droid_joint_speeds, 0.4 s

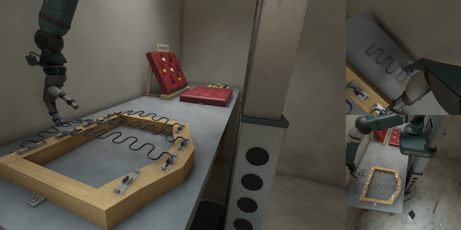R joints -23 92 61 27 24, 519 222 874, -60 1 -80, 80 -1 -60, 96, tips 15 -12 123, 21 106 124, 4 107 125. Torso joints 971. Base. Camera -11 629 1072, 31 -89 -32, -94 -34 2

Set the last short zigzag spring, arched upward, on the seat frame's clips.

[0.00, 0.00, 0.01, -0.01, 0.00, 0.00, 0.000, 0.000, 0.000, 0.000, 0.000, 0.000, 0.000, 0.000, 0.000, 0.000, 0.000, 0.000, 0.000]
